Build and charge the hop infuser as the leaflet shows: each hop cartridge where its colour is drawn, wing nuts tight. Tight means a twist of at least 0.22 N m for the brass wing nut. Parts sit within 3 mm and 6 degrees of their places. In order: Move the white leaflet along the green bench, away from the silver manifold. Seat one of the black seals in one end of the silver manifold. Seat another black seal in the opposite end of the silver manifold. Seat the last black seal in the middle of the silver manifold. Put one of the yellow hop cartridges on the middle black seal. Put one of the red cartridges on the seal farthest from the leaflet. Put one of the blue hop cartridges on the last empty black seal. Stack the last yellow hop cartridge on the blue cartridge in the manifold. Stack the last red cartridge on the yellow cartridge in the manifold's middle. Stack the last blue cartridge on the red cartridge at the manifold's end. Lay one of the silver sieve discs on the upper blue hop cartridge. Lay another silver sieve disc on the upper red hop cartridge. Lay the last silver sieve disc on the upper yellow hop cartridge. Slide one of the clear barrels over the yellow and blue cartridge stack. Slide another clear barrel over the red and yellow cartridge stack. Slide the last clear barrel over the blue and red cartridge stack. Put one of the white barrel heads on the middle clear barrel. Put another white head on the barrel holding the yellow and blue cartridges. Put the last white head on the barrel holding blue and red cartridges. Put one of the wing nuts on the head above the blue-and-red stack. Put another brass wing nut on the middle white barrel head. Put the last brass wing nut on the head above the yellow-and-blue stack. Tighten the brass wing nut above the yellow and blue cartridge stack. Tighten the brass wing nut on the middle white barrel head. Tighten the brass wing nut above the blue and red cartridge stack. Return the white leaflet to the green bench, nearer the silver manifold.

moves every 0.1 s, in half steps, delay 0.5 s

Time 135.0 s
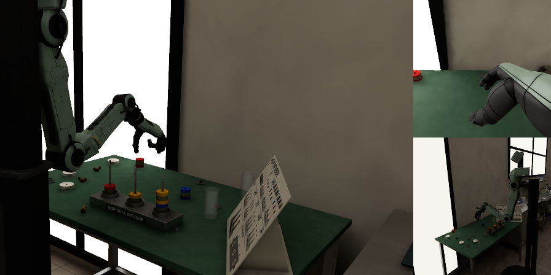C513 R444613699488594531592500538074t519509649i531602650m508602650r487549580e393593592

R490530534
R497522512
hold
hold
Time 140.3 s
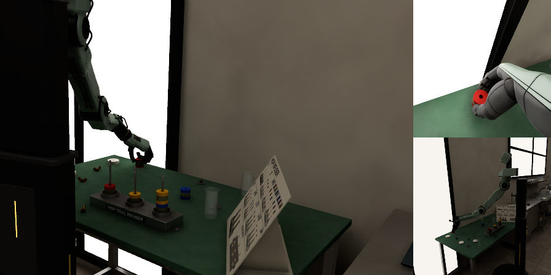C513 R425650781494592538599500514036t520527649i531582650m508583651r487549580e395569670

R500466500r500500497
R500452500r500500497
R500450500t501514498i500494499r500501497
R500458500r500501497
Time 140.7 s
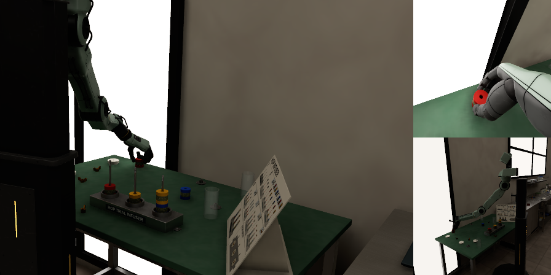C513 R425649781494592538599500514034t520528648i531580650m508582650r487549576e395569670

R500476500t501515497i499493498m499491497r500501497
R500494500t500512498i499495499m499493498r500501497
hold
Rt500512497m500493498r500502499
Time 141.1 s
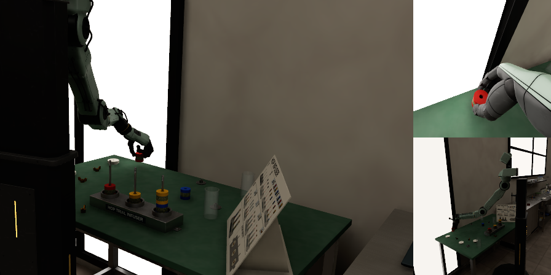C513 R425641780495592538599500514034t520528648i530580650m508582650r487549572e395571667

R500498500
R501490498500498500500
R503480492500496500500
R508468477500492500500
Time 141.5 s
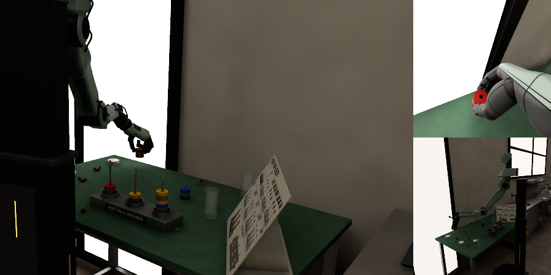C513 R425637780494593538599500514034t520528649i531580650m508581650r487550568e395573666

R514460459500488500500
R521464442500486500500t501513497i499494498
R525470431500486500500t501515497i499493498m500491497
R526478429500486500500t501517497i499492498
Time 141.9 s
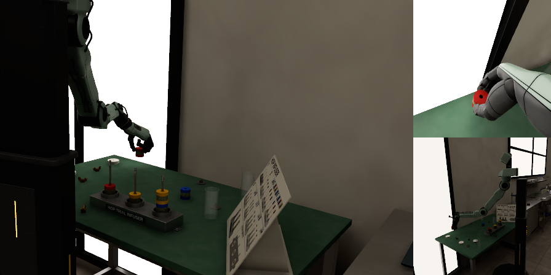C513 R425635780494593537599500516034t519528648i531580650m508582650r487552568e395574664

R524484432500486500500t501518496m500490497
R520492446498490499500
R513496465498494499500
R506498483499496502500
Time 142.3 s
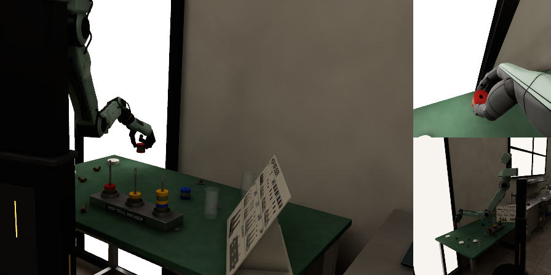C513 R428627770491593537597500524034t519528648i531580650m508582650r487552568e397581654

Rt500512498i499495499m500493498
hold
hold
hold
